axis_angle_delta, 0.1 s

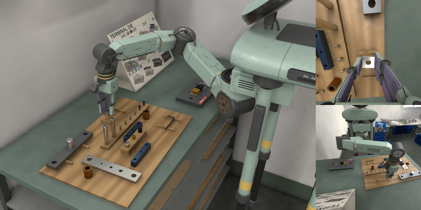R 701 180 925, 1 2 -100, 100 -1 1, 30. Base. Camera -77 1091 1707, 43 -72 -54, -86 -51 1

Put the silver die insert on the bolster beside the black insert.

position: -2.3 -5.0 0.8; rotation: -0.96 -0.27 -0.10 0.8; gripper: 1.8
base: 0.0 0.0 0.0
